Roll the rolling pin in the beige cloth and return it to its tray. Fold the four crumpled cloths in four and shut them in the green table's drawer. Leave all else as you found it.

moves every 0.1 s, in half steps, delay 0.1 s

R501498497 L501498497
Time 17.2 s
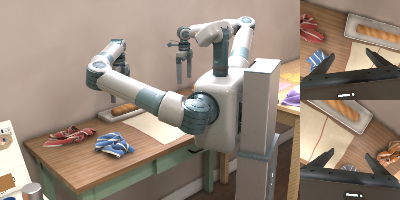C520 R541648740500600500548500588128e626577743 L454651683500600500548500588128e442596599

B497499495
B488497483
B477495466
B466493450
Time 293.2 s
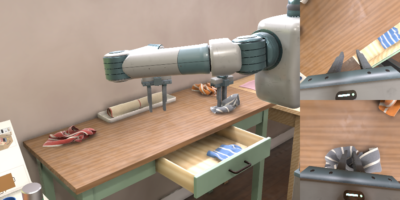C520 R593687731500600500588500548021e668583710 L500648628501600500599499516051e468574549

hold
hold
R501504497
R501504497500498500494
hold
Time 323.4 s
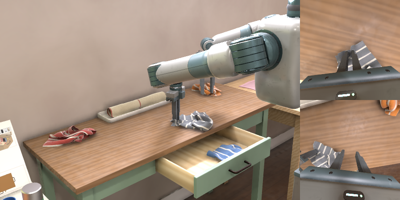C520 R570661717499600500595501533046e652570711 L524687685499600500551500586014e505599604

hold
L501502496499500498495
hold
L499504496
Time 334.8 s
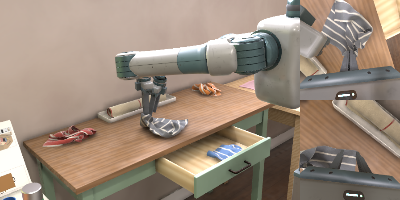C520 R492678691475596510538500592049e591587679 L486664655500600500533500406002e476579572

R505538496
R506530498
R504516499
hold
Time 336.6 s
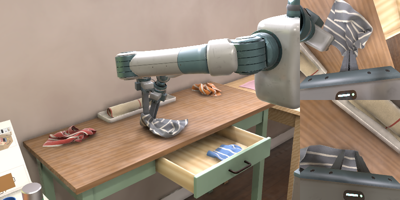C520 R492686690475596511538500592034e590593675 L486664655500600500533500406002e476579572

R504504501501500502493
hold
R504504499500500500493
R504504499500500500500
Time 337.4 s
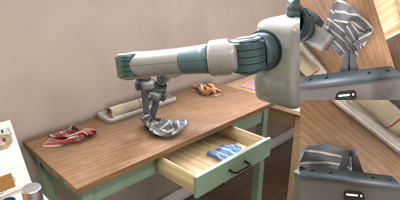C520 R492686690474596511538500592008e590593675 L486664655500600500533500406002e476579572

R506504498500500500495
hold
hold
R504504499
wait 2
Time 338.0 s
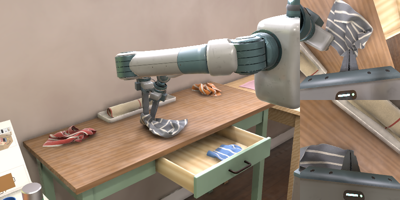C520 R492686690474596511538500592003e590593675 L486664655500600500533500406002e476579572

hold
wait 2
R508486499500502500500 L501492502500502500500
R513464502499504498500 L497484503500504500500
R521430508497508497500 L494470506501506502500
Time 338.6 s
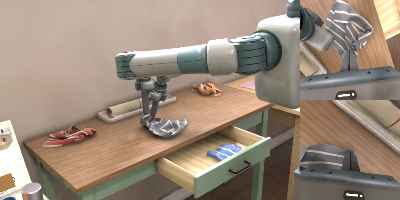C520 R492686690474596511538500592003e590593675 L486664655500600500533500406002e476579572

R528400514496512495500 L492456509501508502500
R533386517496514493500 L493446511501508502500
R536380520496514493500e518428534 L494440513500508500500
R538382519496514493500e519426532 L494438515500508500500
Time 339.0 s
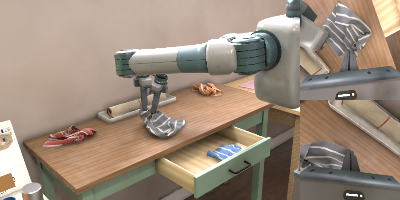C520 R495673692477597511543500590003e594585682 L484658657500600500529500404002e476576572

R538382521496516493500 L497436516500510500500
R542384524496518493500 L498428520501514502500
R542384526496520495500 L503424522501520504500
R546386531497520497500 L510416530503524503500
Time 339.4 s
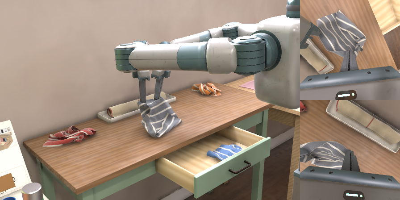C520 R500655696481598511551500586003e598573688 L483648659500600500524500403002e476572574

R547388533497520497500 L517412539504526505500
R550390536497522497500e528436520 L521406546504526505500e523452543
R550392538497522497500e526434517 L523404551504528505500e526446548
R553392539497522497500 L521402556504528505500
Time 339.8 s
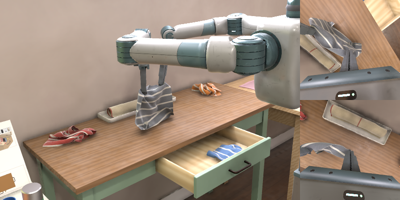C520 R507637701484598511560501580003e604563693 L484635665498600502511502401002e478565578

R555396539496522495500 L519404559506530506500
R558398542496524495500 L514402567509530510500
R558404542496524495500 L509406573510530511500
R552418538497522497500 L503418568509526510500
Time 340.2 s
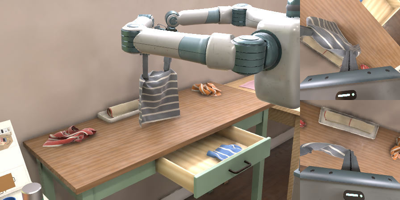C520 R515620708488599511570501572003e610552696 L487619675495600505494505400002e482556586

R543436530497518497500 L502434556507520508500
R527460518 L500458534504512507500
hold
R504492501 L501492504
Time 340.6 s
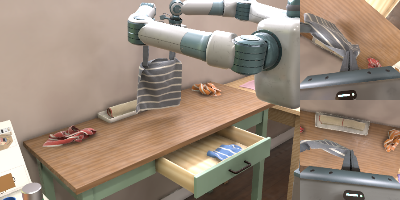C520 R523609714490599510577501564003e614547698 L487608685492599510482508402002e488550592

hold
hold
hold
hold
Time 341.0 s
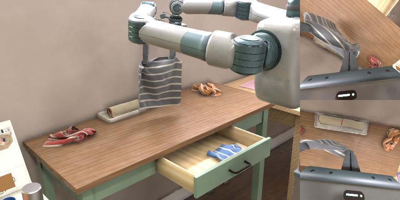C520 R523608714491599510577500563003e614546698 L487607685491599511481509402002e488550593

hold
hold
R501498496
hold
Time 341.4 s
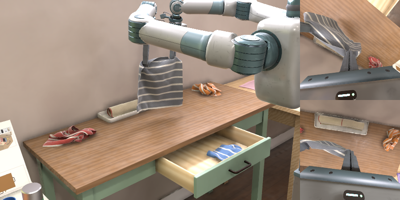C520 R523608714491599510577500563003e614546698 L487607685491599511481509402002e488550593

L503498497
R503498497
hold
hold
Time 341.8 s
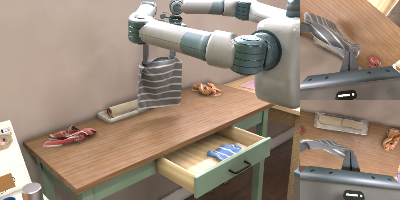C520 R523608714491599510577500563003e614546698 L487607685491599511481509402002e488550593

hold
hold
hold
hold
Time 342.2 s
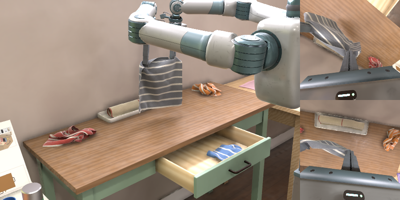C520 R523608714491599510577500563003e614546698 L487607685491599511481509402002e488550593

hold
hold
hold
hold
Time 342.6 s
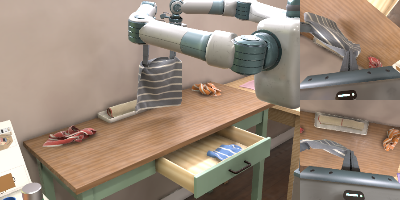C520 R523608714491599510577500563003e614546698 L487607685491599511481509402002e488550593

hold
hold
hold
hold
